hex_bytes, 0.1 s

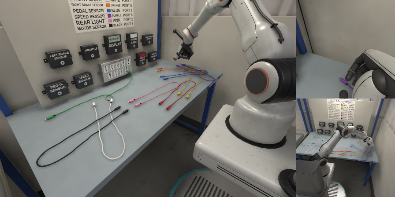R 232 345 1191, -41 87 26, 62 5 79, 15, tips 24 40 155, 24 92 157, 9 61 105, -14 57 94, -30 56 84. Base. Camera 422, -1 52 86, 100 2 0

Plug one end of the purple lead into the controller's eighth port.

7C393182F7F18037ECE3E800800800800800800800800800800800800800800800800800800
